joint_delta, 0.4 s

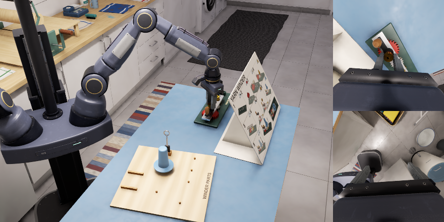R joints 14 3 -4 79 -19 91 -19, 374 -424 1169, 0 0 -100, 0 -100 0, 110. L joints 70 25 12 78 -17 61 -141, 271 652 936, 0 0 -100, -100 -4 0, 26. Torso joints 519. Base. Camera 1341 -19 1768, -76 32 -57, 41 91 -4

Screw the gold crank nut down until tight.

L503500502502504497497511 B500500500
